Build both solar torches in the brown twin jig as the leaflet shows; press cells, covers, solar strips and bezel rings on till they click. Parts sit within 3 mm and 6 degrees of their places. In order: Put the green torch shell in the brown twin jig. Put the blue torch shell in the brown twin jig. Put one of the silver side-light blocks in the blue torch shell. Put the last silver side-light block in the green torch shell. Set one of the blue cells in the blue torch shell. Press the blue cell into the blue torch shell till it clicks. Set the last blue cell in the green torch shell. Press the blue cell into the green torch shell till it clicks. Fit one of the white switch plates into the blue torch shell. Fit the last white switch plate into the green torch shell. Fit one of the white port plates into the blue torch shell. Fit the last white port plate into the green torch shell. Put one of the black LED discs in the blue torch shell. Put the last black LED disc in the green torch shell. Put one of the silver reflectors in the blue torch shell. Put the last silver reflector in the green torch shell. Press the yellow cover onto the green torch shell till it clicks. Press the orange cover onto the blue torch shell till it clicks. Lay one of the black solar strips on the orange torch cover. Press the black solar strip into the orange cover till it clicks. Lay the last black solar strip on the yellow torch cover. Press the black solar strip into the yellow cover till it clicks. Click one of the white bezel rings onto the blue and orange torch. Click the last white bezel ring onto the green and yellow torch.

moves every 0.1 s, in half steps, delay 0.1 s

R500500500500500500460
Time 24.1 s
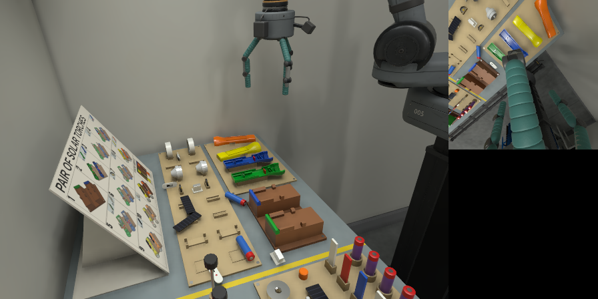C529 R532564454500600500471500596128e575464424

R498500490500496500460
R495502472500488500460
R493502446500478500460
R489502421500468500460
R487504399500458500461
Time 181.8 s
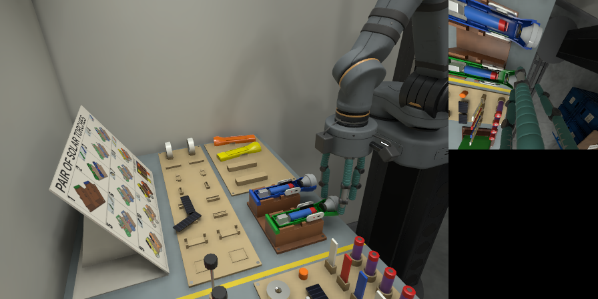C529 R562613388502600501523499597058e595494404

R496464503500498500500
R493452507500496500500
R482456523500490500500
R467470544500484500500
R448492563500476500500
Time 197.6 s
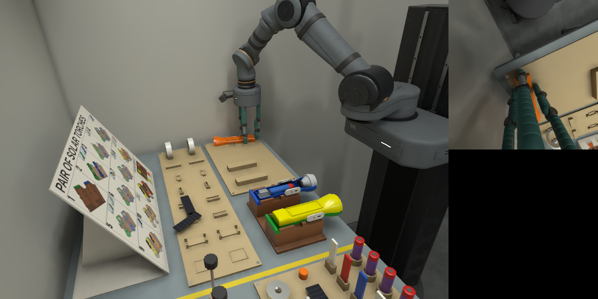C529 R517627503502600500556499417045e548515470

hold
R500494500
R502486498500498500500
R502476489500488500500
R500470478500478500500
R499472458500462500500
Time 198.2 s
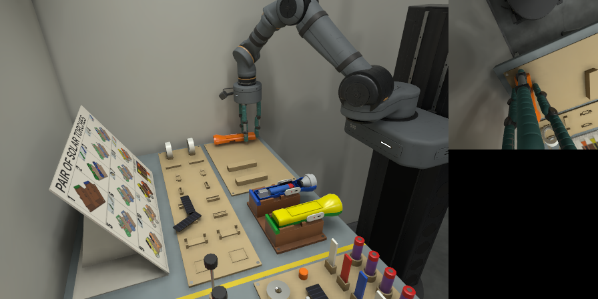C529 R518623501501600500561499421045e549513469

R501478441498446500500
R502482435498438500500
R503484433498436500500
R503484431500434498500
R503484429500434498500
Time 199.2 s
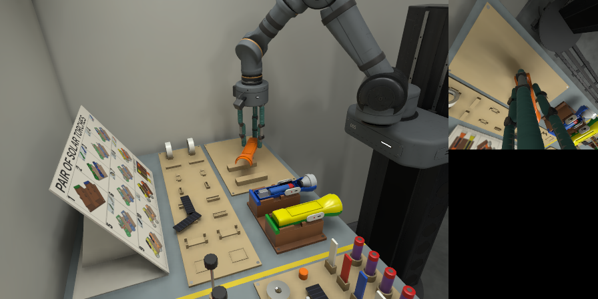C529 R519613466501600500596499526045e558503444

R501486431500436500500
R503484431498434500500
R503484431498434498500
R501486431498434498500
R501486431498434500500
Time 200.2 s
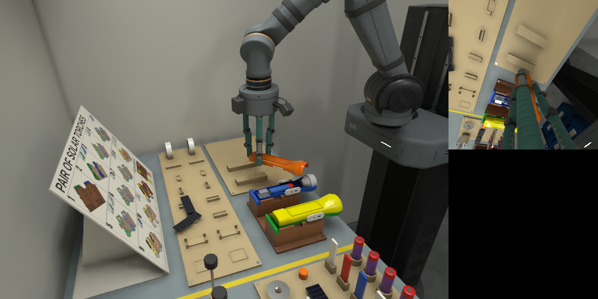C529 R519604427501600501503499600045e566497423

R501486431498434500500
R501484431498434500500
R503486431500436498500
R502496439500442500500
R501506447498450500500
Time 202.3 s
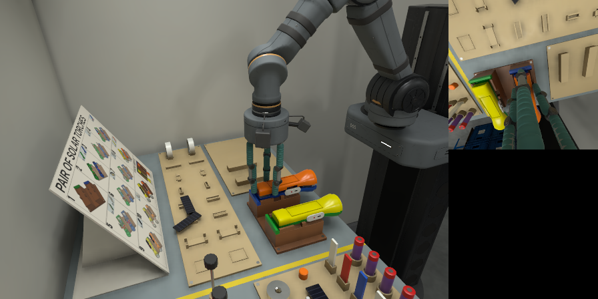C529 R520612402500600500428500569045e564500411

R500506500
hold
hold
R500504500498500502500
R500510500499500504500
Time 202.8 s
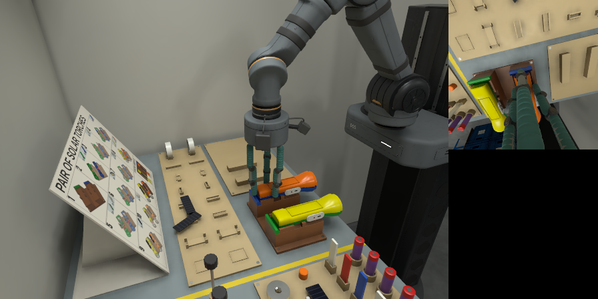C529 R520613402500600500428500569045e563500411

R502514500499500506500e510504496
R502518500497500507500e512506498
hold
hold
hold
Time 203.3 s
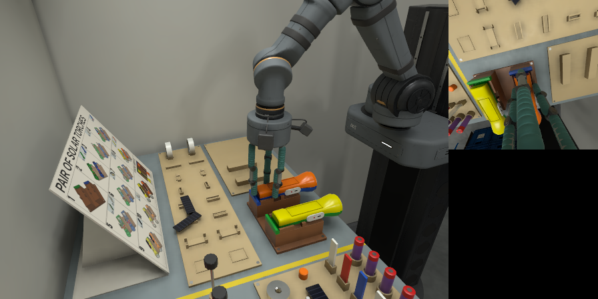C529 R520613402497600499428498569045e565500411

R502520500499500504500
R502522500
R502522500498500502500
hold
hold
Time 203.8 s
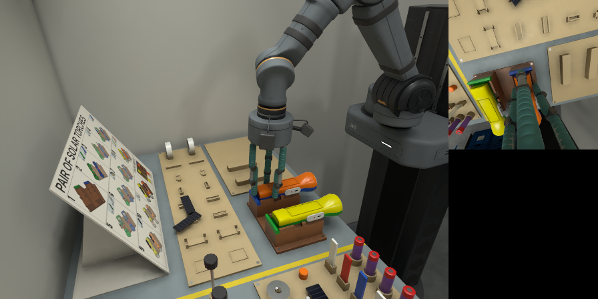C529 R520613402495600498428497569045e566500411

R502512500
R500504500500500500515
R500502500
hold
hold
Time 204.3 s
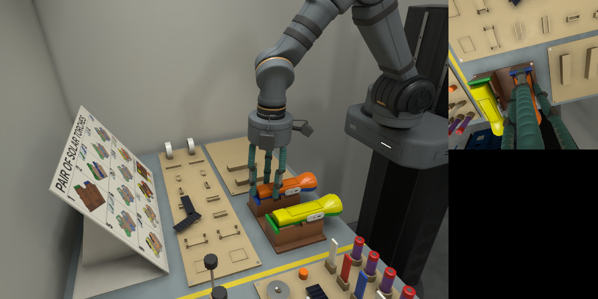C529 R520613402495600498428497569053e567500411

hold
hold
hold
hold
R500492500
R500482500
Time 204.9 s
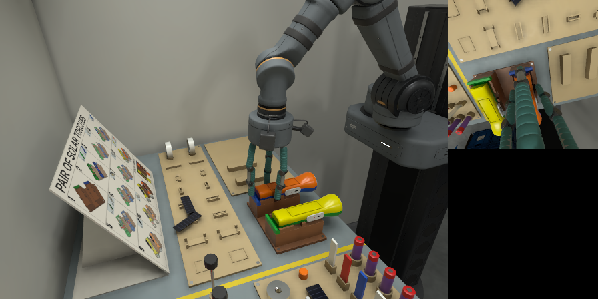C529 R520613402495600498428497569060e567500411

R498470500500498500500
R491462497500494500489
R472468492500482498500
R449482488502468498500
R424502482504454497500
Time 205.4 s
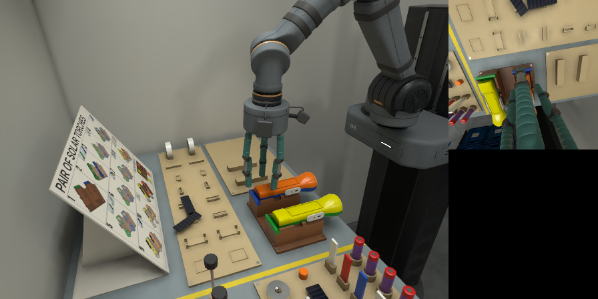C529 R516605401495600498421498562052e568498412

R407518477504444497500
R400528474502440498500
R398530474500440500500
R398528472500438500500
R398528474500438500500
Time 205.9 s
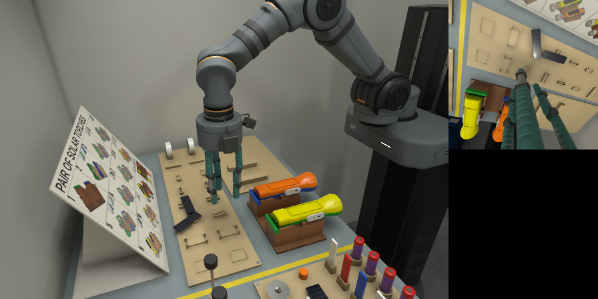C529 R490610394499600500401499513049e545510410

R411530476500446500500
R428532481500458500500
R453526487498472502500
R475518494498486502500
R489508496498494502500
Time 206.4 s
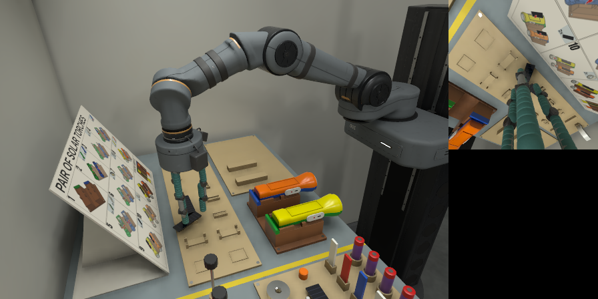C529 R471618390501600501404501473049e525530409

hold
hold
hold
R498506500498502500500
R498514500
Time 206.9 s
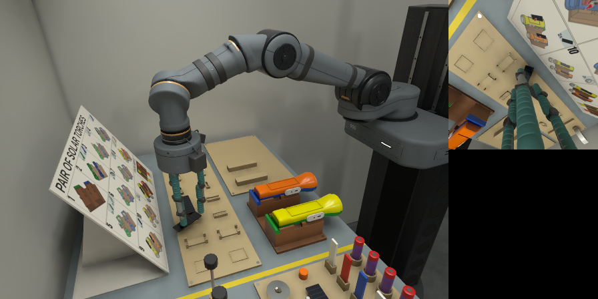C529 R470618389500600500404500471049e524532409

R500522500498502500500
R500526500
R500522500
R500516500
hold
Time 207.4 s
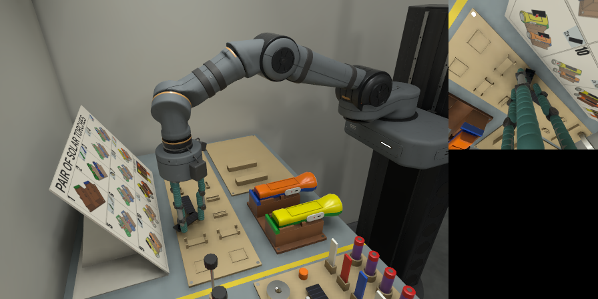C529 R470624389500600499404500473049e524534409

hold
hold
R498500500500502500483
hold
hold
hold
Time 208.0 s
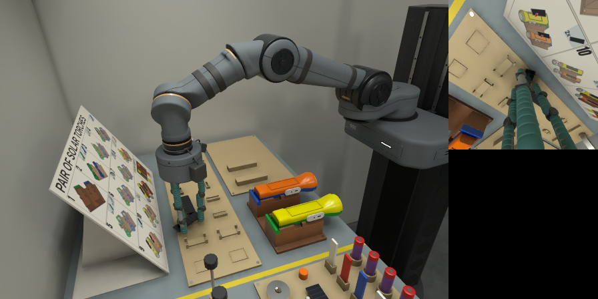C529 R470625389500600499404500474045e523534409

hold
hold
hold
hold
R500494500
R502484500
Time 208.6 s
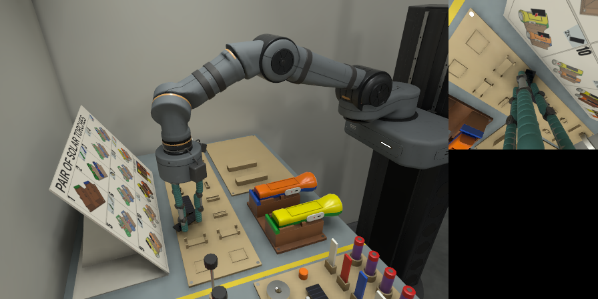C529 R470625389500600499404500474036e523534409

R504468501
R511454502500502500500
R532448507500506500500
R557452513502512500500
R582462519502520500500e570424497
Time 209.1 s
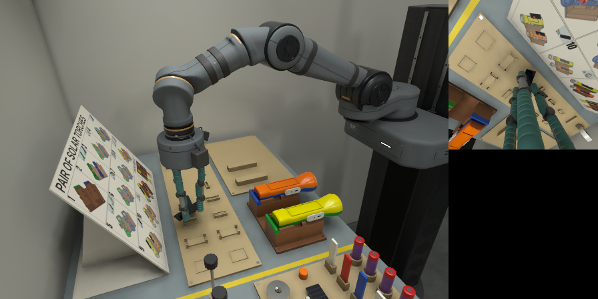C529 R473615390500600498403499476036e527526410

R601472524502524498500
R612478526504524497500
R614480526503526495500
R612482526503526495500
R612482526503526495500
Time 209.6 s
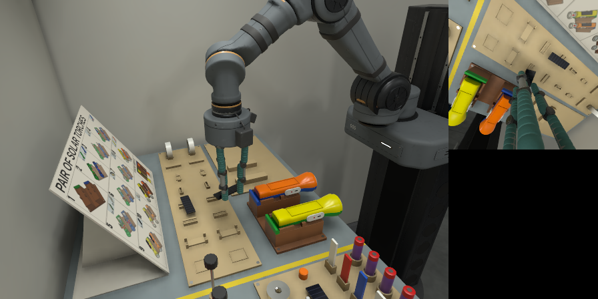C529 R500607396499600499400499497036e550505411

R610482527503526495500
R603486524501524496500
R582500519502520498500
R559512515502514498500
R532520507
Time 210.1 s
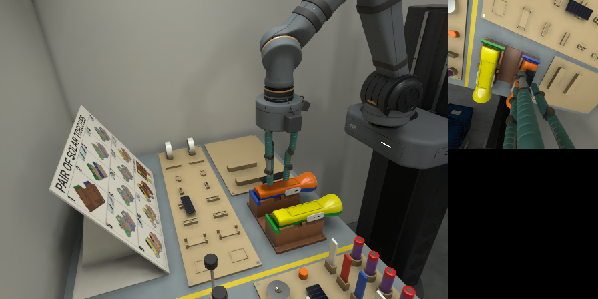C529 R528604403500600500402500519036e573494414

R512520502502502498500
R502512502
hold
R500500500
hold
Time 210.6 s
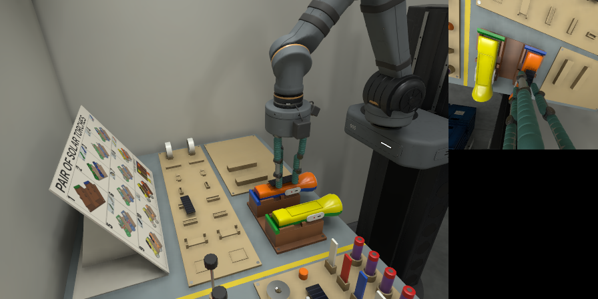C529 R532608404501600501402501522036e574494414

hold
R500502500498502500500
R498506498498504502500
R498508500
R500508500
hold
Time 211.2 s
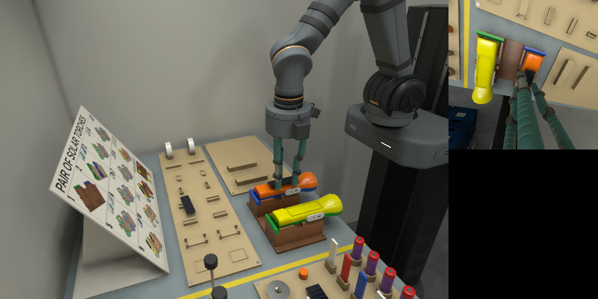C529 R532609403500600500403500524036e574494414

hold
hold
R500500500500500500510
R500500500500500500507
hold
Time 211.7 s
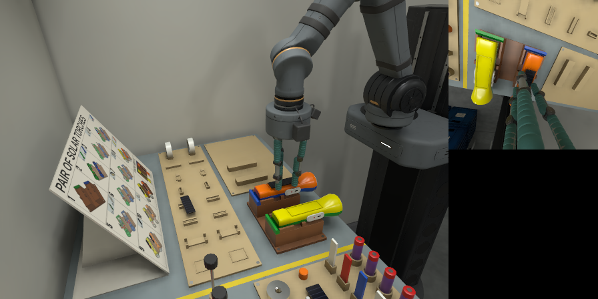C529 R532609403500600500403500524038e574495413

hold
hold
hold
R500492500
R500486500
hold
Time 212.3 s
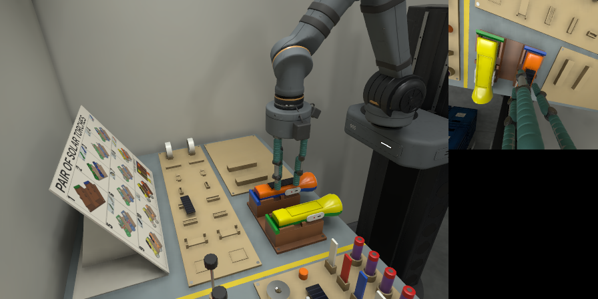C529 R532608403500600500403500524043e574494414

R500498500500500500473
R498500502
R497502507
R497502509
R499504508
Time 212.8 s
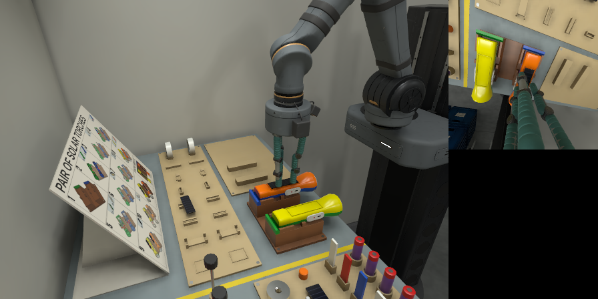C529 R532608404500600500403500524027e575494414

R499506504
R500510502
R500514500
R500514500
hold
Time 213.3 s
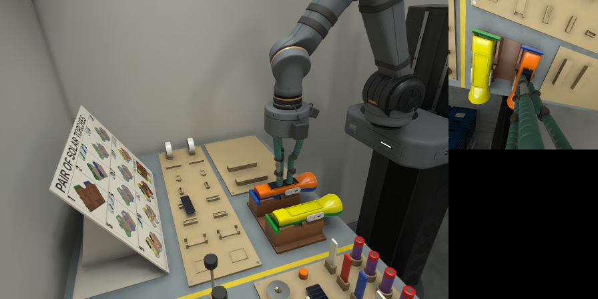C529 R532609405500600500403500524016e573494414

hold
R500516500
R500518500
hold
hold
